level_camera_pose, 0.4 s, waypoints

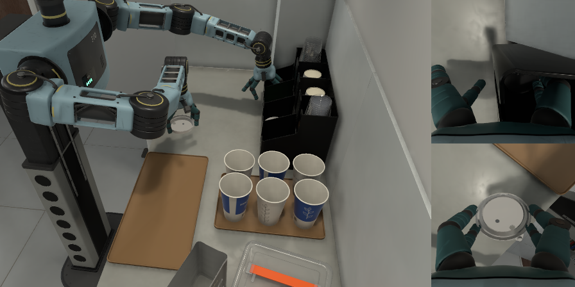R -120 782 976, 0 100 0, -91 0 -41, 80, tips 19 -49 132, 19 48 131, -19 49 131, -19 -49 131. L 204 808 1199, 18 98 3, 97 -18 -15, 112, tips 18 56 131, 19 -92 115, -19 -40 131, -19 63 131. Base. Camera 855, 0 67 74, 100 0 0
R470695494500600500409500459080t500500500i500500500m500500500r500500500 L551702550518598503597482485112t500500500i500500500m500500500r500500500 B500500500

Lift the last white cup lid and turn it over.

R470692494500600500409500458066t500504500i500491501m500491501r500511501 L551674550529596496595471486112t501500499r500501500
